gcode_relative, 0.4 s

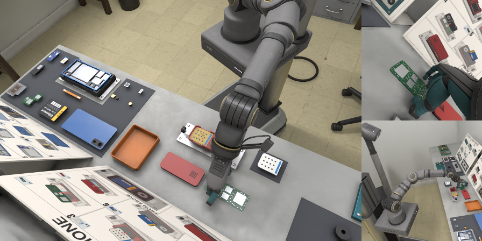R 543 405 0, 0 0 -100, 93 36 0, 30, tips 13 10 91, 13 69 92, 5 36 60. Base. Camera 696 548 626, -28 -48 -83, -79 61 -9

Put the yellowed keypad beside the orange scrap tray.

G91 G1 X-0.5 Y-0.4 Z11.1 A0.0 B0.0 C0.0 S27.6
M100 (thumb) 0.3 2.4 -0.7
M100 (index) 0.1 -0.8 0.0
M100 (middle) 0.0 -0.2 0.9
